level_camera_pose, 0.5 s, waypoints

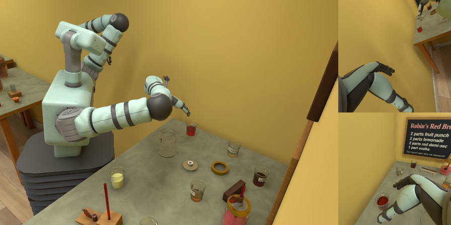R 89 593 1040, 33 77 55, 77 13 -63, 73, tips 13 -3 105, 17 80 107, 3 84 106. L -377 498 1377, 0 100 0, -98 0 -19, 81, tips 13 10 103, 18 -89 104, 3 -89 105. Camera 759, 2 51 86, 100 -5 0
R522648510533577555577513437073t500500500i500500500m500500500 L406625594500600500402500481081t500500500i500500500m500500500

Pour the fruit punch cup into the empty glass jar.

R528665512565565539551500414076t500498500i500505498 L406625595500600500402500481081
